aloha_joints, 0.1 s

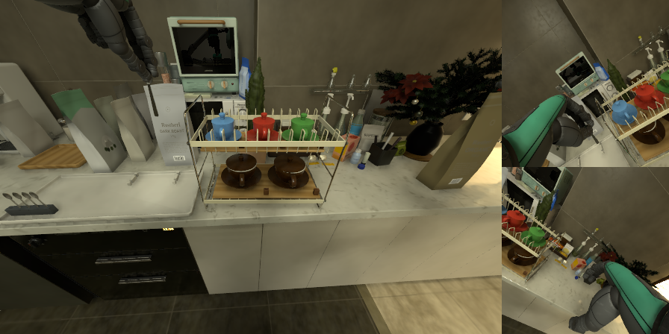R joints 138 91 -78 113 93 -96 23, 377 -399 423, 17 0 -98, 98 0 17, 76, tips 15 1 124, 24 92 126, 6 93 125, -10 40 66, -22 39 60. L joints 113 59 -57 122 72 -94 59, 454 175 437, 37 -8 -93, -93 -1 -37, 0, tips 16 -42 124, 24 -53 125, 5 -54 124, -10 -43 56, -22 -42 51. Torso joints 261. Base. Head 0 30. Camera 138 0 471, 81 0 -59, 0 -100 0
[1.970, 1.025, -0.996, 2.121, 1.258, -1.642, 1.022, 0.00, 0.016, -0.042, 0.124, 0.024, -0.053, 0.125, 0.005, -0.054, 0.124, -0.010, -0.043, 0.056, -0.022, -0.042, 0.051, 2.406, 1.580, -1.355, 1.978, 1.618, -1.684, 0.399, 0.79, 0.015, 0.001, 0.124, 0.024, 0.092, 0.126, 0.006, 0.093, 0.125, -0.010, 0.040, 0.066, -0.022, 0.039, 0.060, 0.261, 0.000, 0.000, 0.000, 0.001, 0.519]

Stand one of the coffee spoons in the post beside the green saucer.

[1.961, 0.881, -1.026, 2.078, 1.198, -1.626, 1.150, 0.00, 0.018, -0.057, 0.118, 0.022, -0.045, 0.122, 0.005, -0.046, 0.120, -0.010, -0.042, 0.056, -0.021, -0.041, 0.051, 2.406, 1.580, -1.355, 1.978, 1.619, -1.684, 0.399, 0.79, 0.015, 0.001, 0.124, 0.024, 0.092, 0.126, 0.006, 0.092, 0.125, -0.010, 0.040, 0.066, -0.021, 0.039, 0.059, 0.261, 0.000, 0.000, 0.000, 0.002, 0.521]
